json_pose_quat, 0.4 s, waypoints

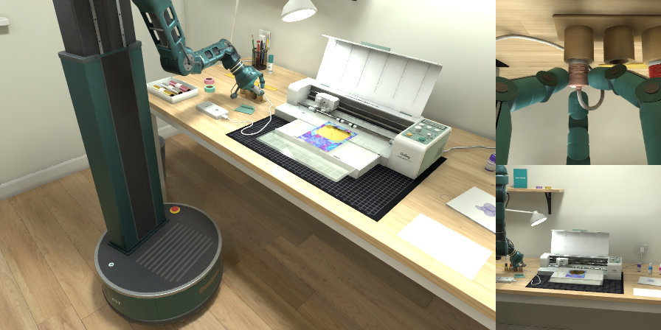R 175 517 59, 20 73 -65, -75 54 38, 16, tips 0 -18 152, 16 9 153, -11 6 153. Base. Camera 834 -736 626, -41 72 -56, 86 51 3
{"arm": {"position": [0.175, 0.517, 0.059], "rotation": [0.257, -0.344, 0.841, 0.331], "gripper": 0.016, "thumb": [0.000, -0.018, 0.152], "index": [0.016, 0.009, 0.153], "middle": [-0.011, 0.006, 0.153]}, "base": [0.000, 0.000, 0.000]}

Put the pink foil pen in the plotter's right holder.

{"arm": {"gripper": 0.000, "index": [0.015, 0.008, 0.152], "middle": [-0.003, 0.002, 0.152]}}
